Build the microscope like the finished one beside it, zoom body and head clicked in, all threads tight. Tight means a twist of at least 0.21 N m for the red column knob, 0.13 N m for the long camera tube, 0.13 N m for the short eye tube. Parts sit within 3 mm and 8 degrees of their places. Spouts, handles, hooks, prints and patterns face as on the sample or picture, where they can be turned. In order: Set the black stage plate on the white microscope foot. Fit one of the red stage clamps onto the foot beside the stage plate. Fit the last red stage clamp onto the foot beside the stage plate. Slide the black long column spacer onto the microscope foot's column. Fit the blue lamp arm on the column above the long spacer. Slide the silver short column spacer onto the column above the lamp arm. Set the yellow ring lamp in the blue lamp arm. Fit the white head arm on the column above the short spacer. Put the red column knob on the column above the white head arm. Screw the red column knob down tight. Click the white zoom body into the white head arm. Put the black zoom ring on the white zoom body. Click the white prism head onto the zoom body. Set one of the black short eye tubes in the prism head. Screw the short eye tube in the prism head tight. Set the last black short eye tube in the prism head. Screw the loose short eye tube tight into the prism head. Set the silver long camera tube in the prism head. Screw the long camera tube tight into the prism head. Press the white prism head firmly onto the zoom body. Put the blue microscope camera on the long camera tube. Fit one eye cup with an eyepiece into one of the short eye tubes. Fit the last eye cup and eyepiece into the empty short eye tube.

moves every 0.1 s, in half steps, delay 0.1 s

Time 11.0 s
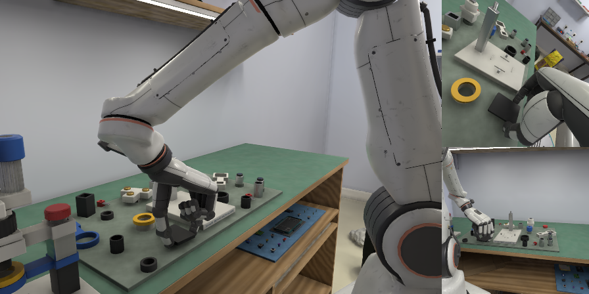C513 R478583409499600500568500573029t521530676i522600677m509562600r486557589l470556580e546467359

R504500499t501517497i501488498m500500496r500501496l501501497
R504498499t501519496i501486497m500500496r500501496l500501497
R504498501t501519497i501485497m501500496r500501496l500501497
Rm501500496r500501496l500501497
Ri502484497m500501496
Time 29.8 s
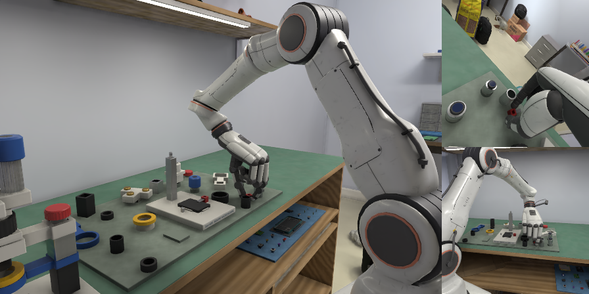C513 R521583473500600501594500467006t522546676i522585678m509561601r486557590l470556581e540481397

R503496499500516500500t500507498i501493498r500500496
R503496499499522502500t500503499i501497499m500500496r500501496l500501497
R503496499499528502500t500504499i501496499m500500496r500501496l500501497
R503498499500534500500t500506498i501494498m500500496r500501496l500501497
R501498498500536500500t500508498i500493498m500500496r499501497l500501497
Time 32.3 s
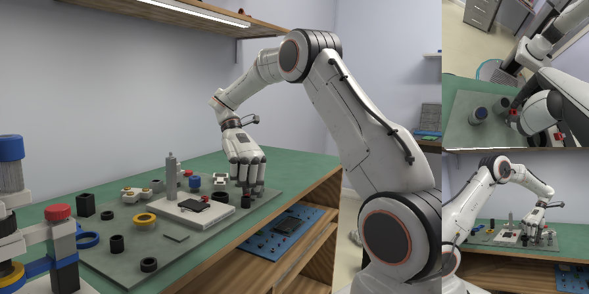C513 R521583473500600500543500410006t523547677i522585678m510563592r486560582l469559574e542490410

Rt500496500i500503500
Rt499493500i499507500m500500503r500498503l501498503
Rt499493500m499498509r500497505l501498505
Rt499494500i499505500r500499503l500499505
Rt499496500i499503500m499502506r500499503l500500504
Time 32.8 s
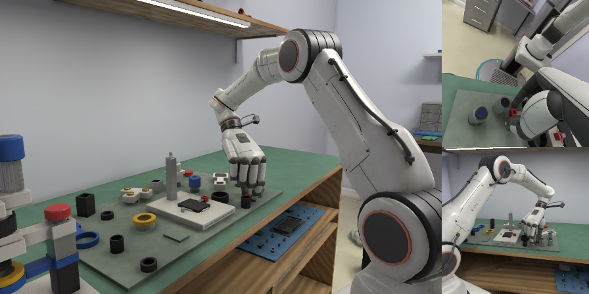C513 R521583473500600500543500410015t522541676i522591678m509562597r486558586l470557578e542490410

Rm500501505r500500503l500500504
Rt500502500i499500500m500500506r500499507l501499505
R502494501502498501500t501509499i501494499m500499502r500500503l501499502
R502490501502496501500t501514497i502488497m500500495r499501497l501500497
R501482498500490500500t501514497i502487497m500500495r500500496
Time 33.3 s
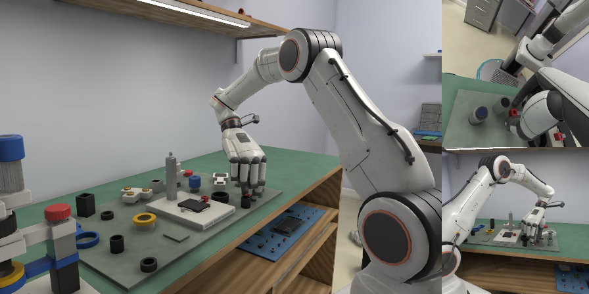C513 R521583473500600501544501410011t522544676i522590677m509562604r486557592l470556584e543490410

R501472498500482500500t500510498i501491498m500500495r500500496l501501496
R501474498500474500500t499491502i498509502m500500506r500499506l500499504
R501486498500468500500t499495502i499504502m500500505r500500504l500499503
R501496498500466500500t499490503i498508503m500500503r500500503
R501498498500466500500m499500502r500500502l500500502
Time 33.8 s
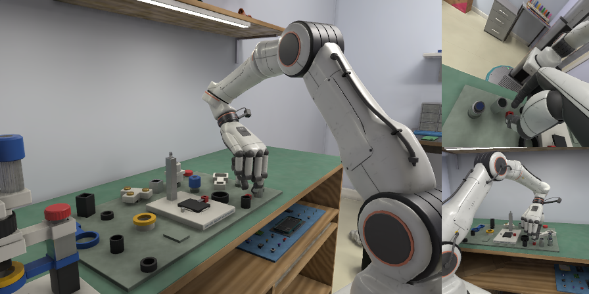C513 R521578473499600501563501422006t522547676i522587677m509562604r486557592l470555583e542487406

R501496498501464498500
R501498498501466498500t500499500
R501498498500466500500m500500501
R501500498500466500500l501500500
R503498499501466498500
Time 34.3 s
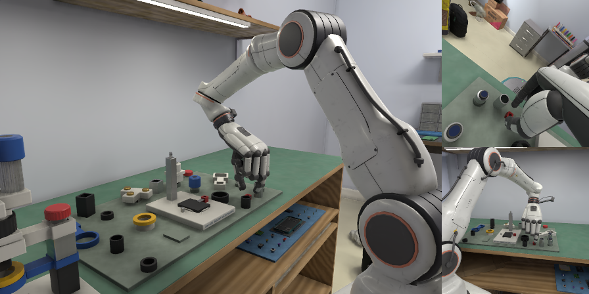C513 R521578473499600500585501448011t521543677i522590678m509562605r486557594l469555585e540483401

R503496499501472498500i501500500
R501498498502478501500m499500500
R501500498502484501500
R501502498500492500500
hold
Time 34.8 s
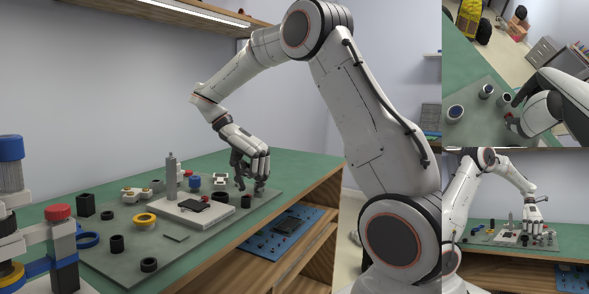C513 R521578473500600501595500468011t521543677i523590678m508562606r486557594l470555585e541480396

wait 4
R501498498
hold
Rm499500500
R501498498
hold
Ri501500500m499500500
R500502494500506500500
R499508491500514500500
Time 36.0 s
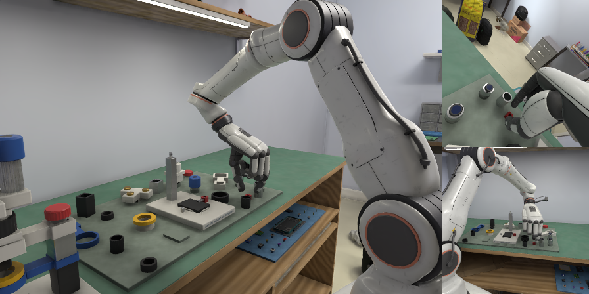C513 R521578473500600501595500468011t521543677i523590678m507562606r486557594l470555585e541480396

R500516494i501500500
R501520498t500503500i501497500m499500500
R503516499t500505500i501495500
R503510499t500505500i500495500
Rt500505500i500495500
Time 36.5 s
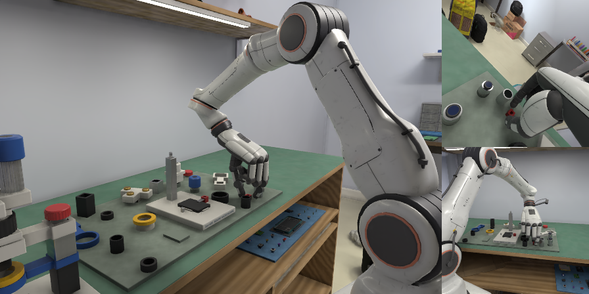C513 R521582472500600500593500462007t521546677i525587679m506562606r486557594l470555585e540481397

Rt500502499i499497499
Rt501507498i500492497m501500497r500500497l500500497
Rt502513496i501487495m501499495r500500496l501500496
R500498500t502515495i501487495m501500495r500500496
R501488498m501500495r500500496l501501496
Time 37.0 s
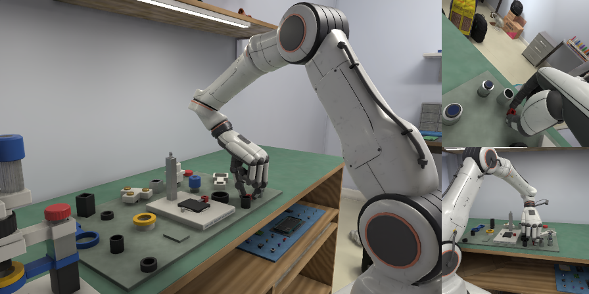C513 R521583472500600500593500462002t521549676i525582678m507562603r486557591l470555582e540481398

R499476497500496500500t503514496i500488496m501500496r500500496
R494456494500488500500m501500496r500500496l501501496
R491438490500482500500m501500496r499501496l500501497
R485426488501472498500m501500496r499501496l500501497
R484426486501466498500m501500496r499501496l500501497
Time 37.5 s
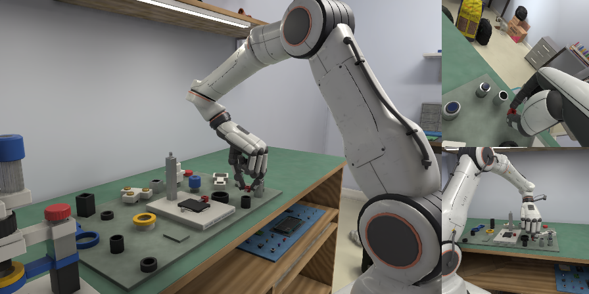C513 R519574471500600500595500470001t520550676i524583678m508562596r486557585l470557577e541478393

R480440484500464500500m500500496r500501497l500501497
R480458484498462499500
R480478484499462497500m500501497r500502498l500501498
R481492482501462498500
R481496482500462500500
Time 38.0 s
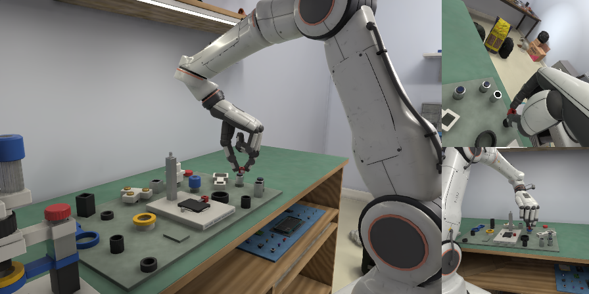C513 R514560467501600500600499505001t520550676i524583678m509562591r486558581l469559573e544472382

R480498484500462500500m500501499r499502499
R482498485500462500500
R483498483500464500500
R482496485499464502500
R480498484499462502500
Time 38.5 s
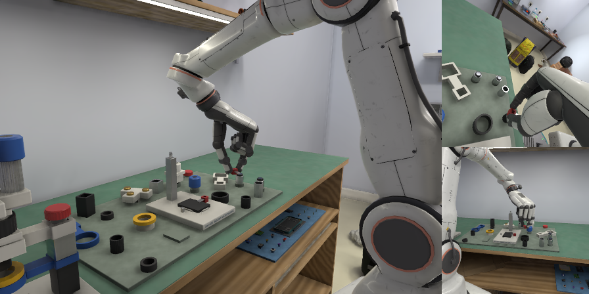C513 R508560462502600500591498540002t520550676i524583678m509564589r485561579l469559572e548468373

R480498484500462500500
R481498482500462500500
R482498485499464502500
R482498485497462501500
R483498483497464501500
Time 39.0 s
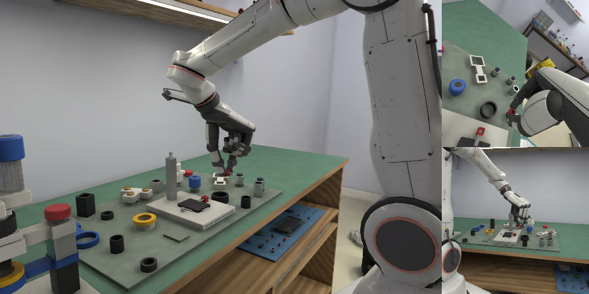C513 R502560458502600499571499571002t520550676i524583678m509564589r485561579l469559572e554466365

R481498482499464502500
R480498484499462502500
R482498485499462502500
R482498485499462502500
R482498485499464502500
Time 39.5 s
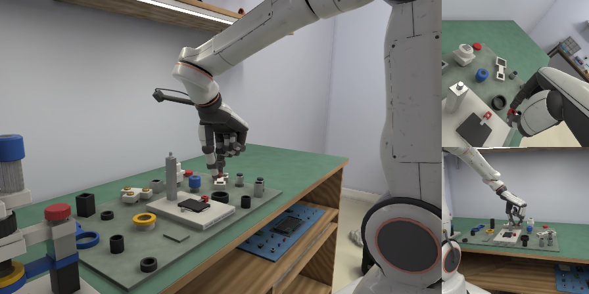C513 R497560454503600499540500591002t520550676i524583678m509564589r485561579l469559572e561464359

R482498485497464501500
R482498485497462501500
R482498485499462502500
R482498485499462502500
R482498485497464501500
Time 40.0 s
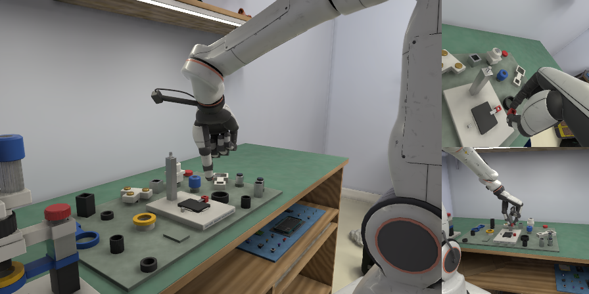C513 R491560450504600499505501600002t520550676i524583678m509564589r485561579l469559572e567464354

R482498485497464503500
R482498485497462503500
R482496485497462503500
R481498487497464501500
R479500486497462501500
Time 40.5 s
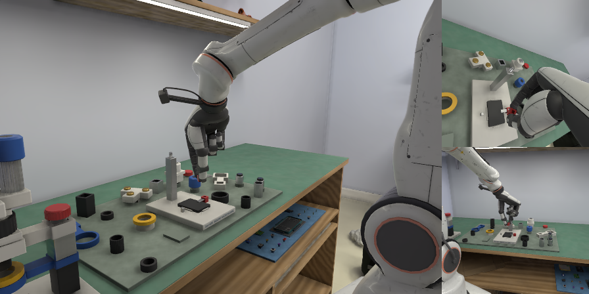C513 R485560445505600498469504595002t520550676i524583678m509564589r485561579l469559572e571464350

R480500484497462503500
R482498485497464503500
R481498487497464503500
R481502487497462503500
R482516485495462502500
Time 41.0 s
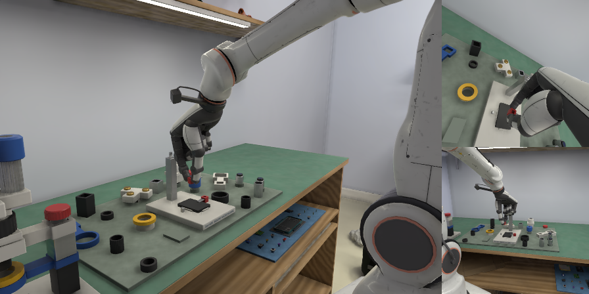C513 R480560441506600498438505578002t520550676i524583678m509564589r485561579l469559572e571464350

R482530485495466502500
R485546488497472503500
R490554492497480503500
R496546494497488501500
R499528497
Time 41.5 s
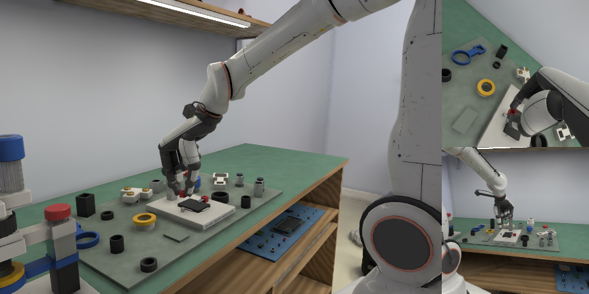C513 R475570438506600497417507556002t520550676i524583678m509564589r485561579l469559572e566464355

R501512498499498502500
hold
hold
hold
R502502501500506506500
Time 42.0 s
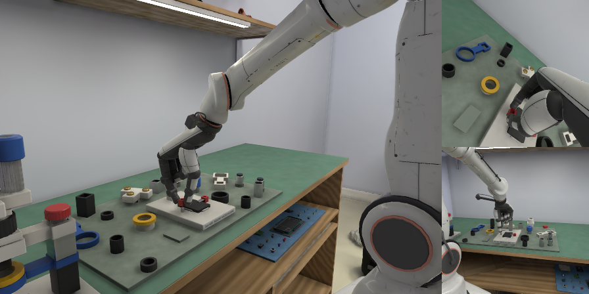C513 R475573438506600497416506554002t520550676i524583678m509564589r485561579l469559572e565464357

R504504501500508511500
R506506500501506509500
R504506499
R502510501
R502514501
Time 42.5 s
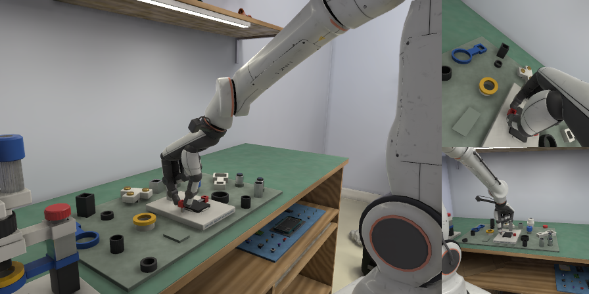C513 R475575438500600497418501557002t520550676i524583678m509564589r485561579l469559572e566464355

R501514498
R501514498
R503508499
hold
hold
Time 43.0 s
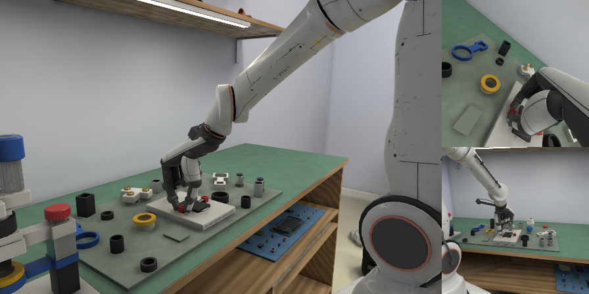C513 R475578438500600497418502557002t520550676i524583678m509564589r485561579l469559572e565464357

Rt503509498i501490497
Rt501503499i500496499
Rt500499500i500501500
Rt500499500i500501500
Rt500499500i500502500
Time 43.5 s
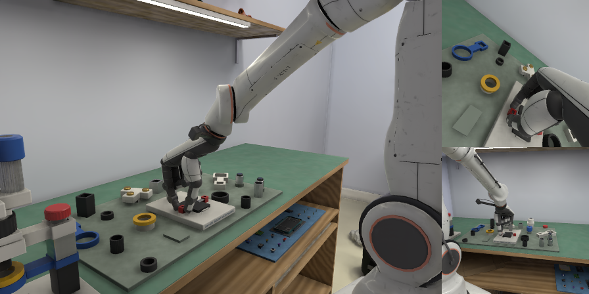C513 R475578438500600497418501557004t519549676i524584678m509564589r485561579l469559572e565464357

Rt500498500i500502500
Ri500502500
Ri500502500
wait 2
R500496500i499501500r501500500l499500500
R500488500
R500476500t501499500m500498504r501498503l500498503
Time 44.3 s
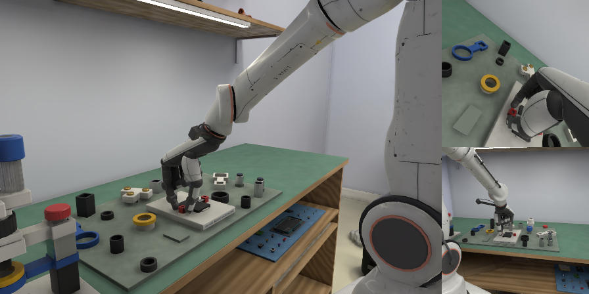C513 R475578438500600497418502557008t519547676i523588678m509564589r486561579l468559572e565464357

R502456501t501498500i499500500m500499506r500499505l501499505
R500438500t501498500i499500500m500499511r500496507l502498508
R494428500i499500500m500499509r499498509l501500505
R485430501500498500500m500501506l500500504
R461446503500494500500t501499500m500500503r499501505l500500502
